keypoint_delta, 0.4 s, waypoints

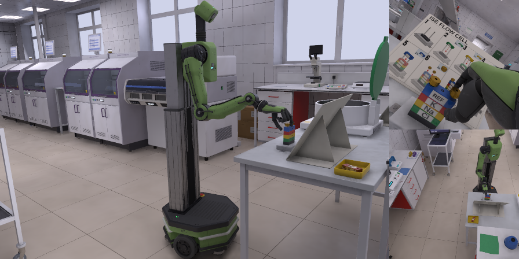R 442 337 1530, 37 90 -23, 71 -44 -55, 27, tips 15 18 124, 15 77 125, 6 44 74, -10 40 66. Base. Camera 456, -1 22 98, 100 4 0

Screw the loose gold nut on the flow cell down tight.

R469500510496502502502498497t500499501m500500500r500500500 B500500500
